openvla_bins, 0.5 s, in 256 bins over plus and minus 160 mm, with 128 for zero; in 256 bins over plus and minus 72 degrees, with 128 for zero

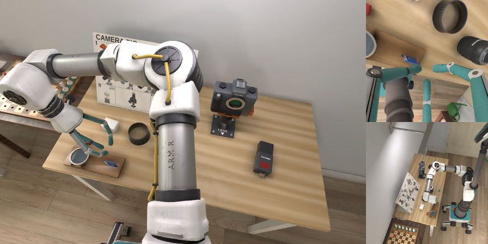R -261 84 688, 36 57 74, 89 3 -46, 24, tips 0 -18 199, 16 9 200, -16 9 200. Base. Camera 767, 2 -53 -85

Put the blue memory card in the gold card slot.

103 148 146 126 127 123 35 128 128 128 128 128 128 128 128 128 128 128 128
